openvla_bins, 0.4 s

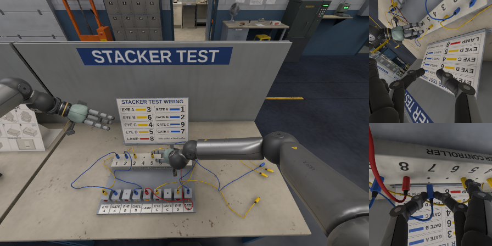R -83 169 803, -25 9 96, -95 15 -26, 10, tips 0 -14 145, 23 77 146, 0 13 146, -23 88 141. L -363 -5 673, 72 31 62, -62 -9 78, 23, tips 0 21 145, 23 -102 129, 0 -19 147, -23 -99 133. Base. Head 0 45. Camera 789, 0 -70 -71

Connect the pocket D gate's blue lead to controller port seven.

128 131 133 128 128 128 0 128 128 128 128 128 128 128 128 128 128 128 128 128 128 128 128 128 128 46 128 128 128 128 128 128 128 128 128 128 128 128 128 128 128 128 128
